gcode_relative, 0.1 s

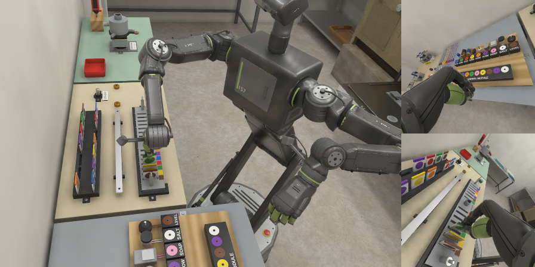R 465 -113 100, -2 -4 -100, -50 -87 5, 0, tips 15 38 125, 24 51 126, 6 54 125, -10 42 56, -22 41 51. L 383 363 206, 1 0 -100, -100 0 -1, 0, tips 15 -42 124, 24 -50 125, 6 -50 125, -10 -42 60, -22 -40 55. Base. Camera 920 558 947, -53 -51 -67, -75 66 9

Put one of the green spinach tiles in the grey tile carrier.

T1 G91 G1 X-0.1 Y0.1 Z-0.5
